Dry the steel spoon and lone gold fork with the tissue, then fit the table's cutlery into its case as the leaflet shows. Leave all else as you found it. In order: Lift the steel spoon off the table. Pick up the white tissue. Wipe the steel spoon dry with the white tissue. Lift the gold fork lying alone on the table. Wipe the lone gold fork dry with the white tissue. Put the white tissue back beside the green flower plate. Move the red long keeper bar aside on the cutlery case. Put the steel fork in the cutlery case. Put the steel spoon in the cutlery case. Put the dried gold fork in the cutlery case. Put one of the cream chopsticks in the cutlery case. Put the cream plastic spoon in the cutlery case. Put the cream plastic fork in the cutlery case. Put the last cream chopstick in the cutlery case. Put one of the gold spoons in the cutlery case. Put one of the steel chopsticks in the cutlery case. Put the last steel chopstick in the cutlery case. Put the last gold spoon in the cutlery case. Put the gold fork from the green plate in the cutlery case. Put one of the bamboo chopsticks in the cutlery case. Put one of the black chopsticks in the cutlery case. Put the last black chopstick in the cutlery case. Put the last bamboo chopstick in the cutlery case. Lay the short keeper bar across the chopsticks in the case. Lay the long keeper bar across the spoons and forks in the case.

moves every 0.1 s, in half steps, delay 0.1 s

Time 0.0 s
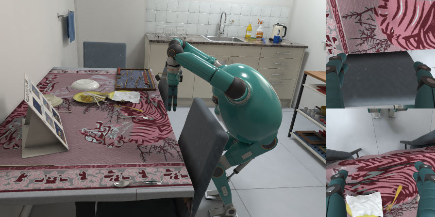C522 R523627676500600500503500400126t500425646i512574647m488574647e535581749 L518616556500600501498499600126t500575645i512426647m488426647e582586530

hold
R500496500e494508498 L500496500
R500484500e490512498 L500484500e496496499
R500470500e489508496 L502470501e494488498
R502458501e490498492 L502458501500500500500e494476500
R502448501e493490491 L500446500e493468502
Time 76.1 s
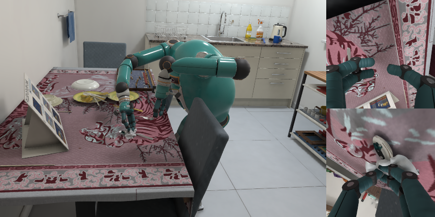C522 R468660571526572435551547572000t500495645i512505648m488503648e456600681 L502624532485599491480488403021t500520629i512482630m488482630e585566536

R537498488511498530500t500521488i500480490m500481490
R546498488511498533500t500523486i500479488m500479488
R552498486508498527500t500525484i500477487m500477487
R552498486506500522500t500520489i500481491m500482490
R552500486505500514500t500514493i500486494m500486493
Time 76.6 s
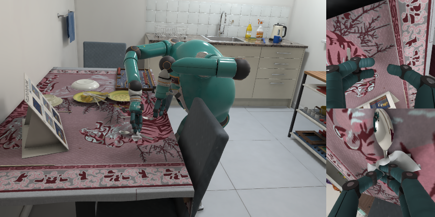C522 R476660569507581442538552576000t500496645i512505647m488503648e462584670 L502624531486599491480488403021t500520629i512482630m488482630e585566536

R555500486502500509500t500512494i500488494m500488494
R553502484
R553504484
R553508484
R553510484
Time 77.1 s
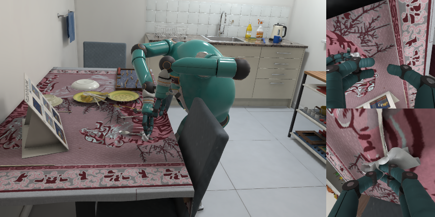C522 R491661564500582443534553577000t500496645i512506648m488503648e472580660 L502624532486599491480488403021t500520629i512482630m488482630e585566536

R553510484
R543508488
R503500500
R463496509
R445498514
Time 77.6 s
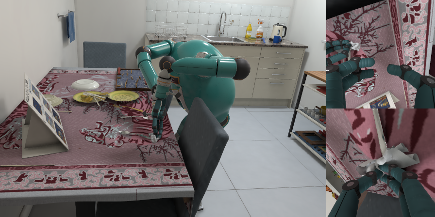C522 R500663562500582443534553577000t500496645i512506648m488503648e476582657 L502624531485599491480488403021t500520629i512482630m488482630e585566536

R450504516
R451506514
R450506516
R445510517500500497500t500515492i500486493m500485492
R445512517499500493500t500518491i500484492m500483491
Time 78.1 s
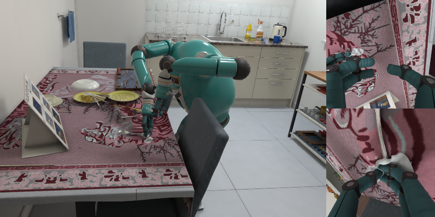C522 R486663566501582443534554577000t500495645i512505647m488503648e467582664 L502624532485598491480488403021t500520629i512482630m488482630e585566536

R444516518499500487500t500520489i500482491m500481490
R442520520497502481500t500522487i500480490m500480489
R445526520494502473500t500525485i500479488m500478487
R452530519496502471500t500526484i500479488m500477487
R477532513501500489500m500478487
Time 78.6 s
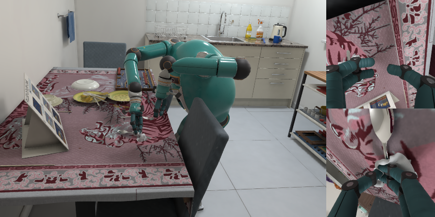C522 R474662569515577438544551574000t500495645i512503646m488502647e459593675 L502624532485598491480488403021t500520629i512482630m488482630e585566536

R505526506505500509500
R527520497510500523500
R544512492511498528500
R554508489507498520500
R550504487504500510500
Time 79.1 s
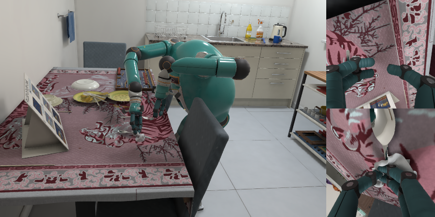C522 R478662568505582442536552577000t500495645i512502646m488502648e464583667 L502624532486599491480488403021t500520629i512482630m488482630e585567536

R530502492501500504500
R511500498t500523487i500483491m500480489
Rt500517491i500487494m500485492
Rt500513494i500491496m500488494
hold
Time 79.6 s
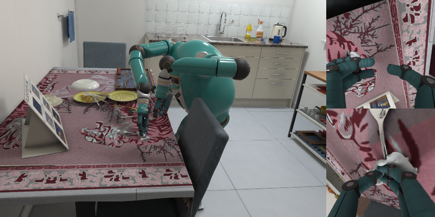C522 R483663567502582443535553577000t500495645i512502646m488502648e467582665 L502624532485599491480488403021t500520629i512482630m488482630e585566536

R511502498m500488494
R532506490500500503500
R549510486501500504500
R556512485
R555506486t500514493i500490495m500487493
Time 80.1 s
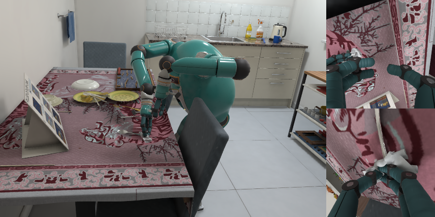C522 R488664565501582443534553577000t500495645i512503646m488502648e470582662 L502624532485599491480488403021t500520629i512482630m488482630e585566536

R552502486t500517491i500488494m500485492
R540498488t500516492
R522498494t500513494i500490496m500488494
R496500501
R470500508
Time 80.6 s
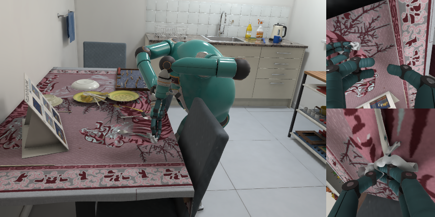C522 R500664562500582443534553578000t500495645i512503646m488503648e476582657 L502624531485599491480488403021t500520629i512482630m488482630e585566536

R453502513
R448504514
R448504514
R447506516500500497500t500516492i500488494m500486492
R445512517500500494500t500518490i500486493m500484491
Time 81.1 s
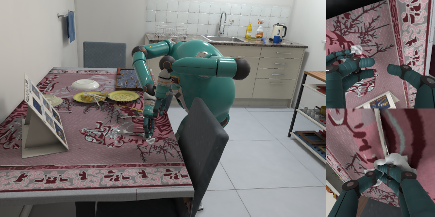C522 R489664565501582443534554577000t500495645i512503647m488503648e470583662 L502624532485598491480488403021t500520629i512482630m488482630e585566536

R444514518499502493500t500521489i500485492m500482490
R442518520498502489500t500523487i500483491m500480489
R442522520495502480500t500525485i500481490m500478488
R447528518494502473500t500526484i500481489m500478487
R455532516494500476500
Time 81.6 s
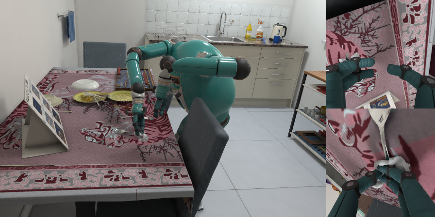C522 R476663568511579439541552575000t500495645i512502646m488502648e460591673 L502624532485598491480488403021t500520629i512482630m488482630e585566536

R474532513499500490500
R500528506508500515500
R523522498511500528500
R543514494510498526500
R557508489506498519500
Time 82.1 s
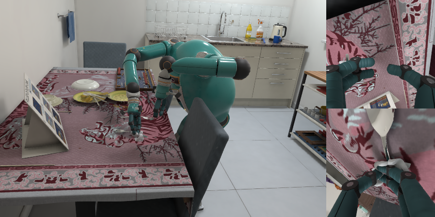C522 R475663569507581441539552576000t500495645i512501646m488502648e463585669 L502624532486599491480488403021t500520629i512482630m488482630e584566536

R557504486502500511500
R556500485503500506500
R555500486t500522487i500484491m500481489
R553502484t500516492i500489494m500486492
R553502484t500513494i500491496m500488494
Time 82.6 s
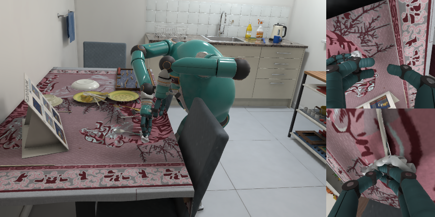C522 R488663565501583444534553578000t500495645i512502646m488502648e470581662 L502624532485599491480488403021t500520629i512482630m488482630e585567536

R553502484
R553504484
R549506486
R540506488
R527506492
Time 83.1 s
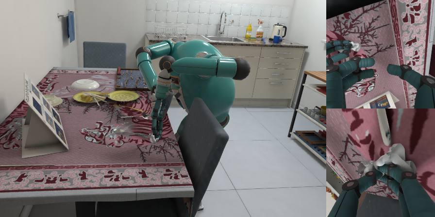C522 R503665561501583444534553578000t500495645i512503647m488503648e479583655 L502624532485599491480488403021t500520629i512482630m488482630e585566536

R513504496
Rt500516492i500488494m500486492
R503504500500500500500t500518490i500486493m500484491
Rt500521489i500484492m500482490
Rt500523487i500482491m500480489
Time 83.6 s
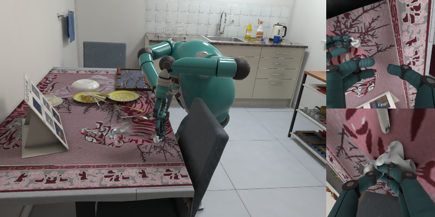C522 R505665560500583443534553578000t500495645i512503646m488503648e480583654 L502624532485599491480488403021t500520629i512482630m488482630e585566536

Rt500526484i500480489m500477487
R511492498
R526474496
R529446511499500496500t500522487i500482491m500480489
R525422540496500490500t500517491i500487494m500485492e465434526
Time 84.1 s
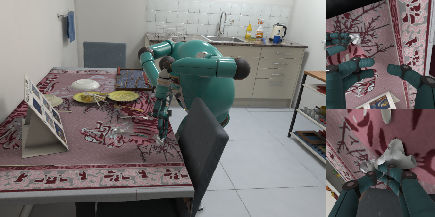C522 R509661560501583444534553578000t500495645i512503646m488503648e481582654 L502624531485599491480488403021t500520629i512482630m488482630e585566536

R497416565494500484500t500513494i500490496m500487494e435430553
R465424580494498478500t500516492i500488494m500485492e411444583
R427448577494498476500t500519490i500486493m500483491e404470600
R396472564493500477500t500521488i500483491m500481489e411494604
R380490554494500478500t500523486i500481490m500479488e424514601
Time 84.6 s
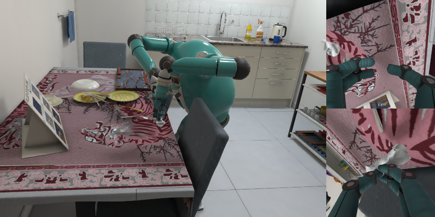C522 R498643579515577438544551574000t500495645i512503647m488503648e459567675 L502624532485599491480488403021t500520629i512482630m488482630e585566536

R378494550495500480500t500524485i500481489e432534604
R389492544495500483500t500519490i500485493m500483491e444552596
R412496536495500486500t500513494i500490495m500488494e460558579
R438498526496500490500e476548557
R461496516497500494500
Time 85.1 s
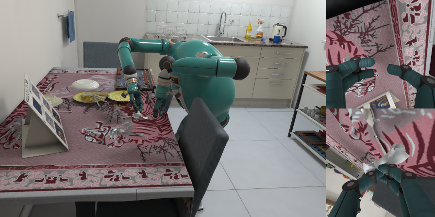C522 R473640589527571435551547572000t500495645i512504647m488503648e446579698 L502624532485598491480488403021t500520629i512482630m488482630e585566536

R481500509
R494500503
hold
hold
hold
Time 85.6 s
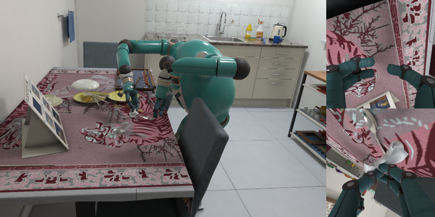C522 R471640590528570435552546572000t500495645i512504647m488503648e446581700 L502624532485599491480488403021t500520629i512482630m488482630e585566536

hold
hold
hold
hold
hold
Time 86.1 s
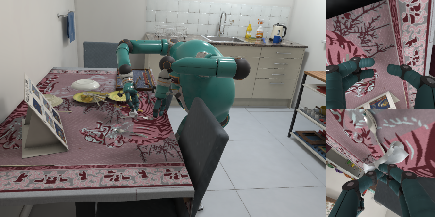C522 R471640590528570435552546572000t500495645i512504647m488503648e446581700 L502624532485599491480488403021t500520629i512482630m488482630e585566536

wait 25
R509512489503498506500
R520526477505498514500
R533542462507498526500
R542554454509498534500
R545558451511496536500t500514493i500488494m500487493
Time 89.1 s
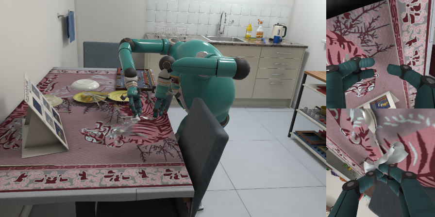C522 R475647585518576438544550575000t500495645i512504647m488503648e449577691 L502624532486599491480488403021t500520629i512482630m488482630e585566536

R538554452508496533500t500517491i500486493m500485492
R521546452504498523500t500519489i500484492m500482490
R504534453504500513500t500521488i500483491m500480489
R493524466t500520489m500481490
R493514477t500518490i500485493m500483491
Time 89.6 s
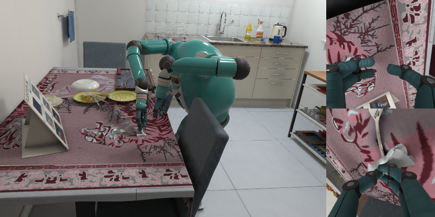C522 R480660571502582443532553579000t500496645i512503647m488503648e463578668 L502624531486599491480488403021t500520629i512482630m488482630e585566536

R495506488t500513494i500490495m500487494
hold
hold
hold
R500502500
R501506499i500489495
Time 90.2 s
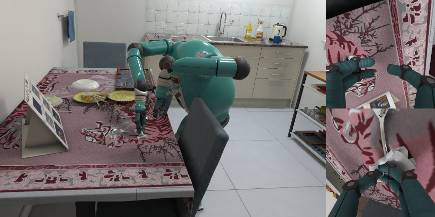C522 R479661570502582443532553578000t500495646i512504647m488503648e464579668 L502624532485599491480488403021t500520629i512482630m488482630e585566536

R501508499
R501508499
R511508498
R527510494
R542512489
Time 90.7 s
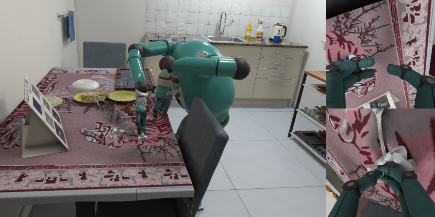C522 R482663569502582443532554578000t500495646i512504647m488503648e466581666 L502624532485599491480488403021t500520629i512482630m488482630e585566536

R549512488t500515492i500487494m500485492
R552508489t500518490i500486493m500483491
R552504489t500520489i500484492m500481490
R527500494t500522486i500482490m500479488
R486498502t500521488i500483491m500480489
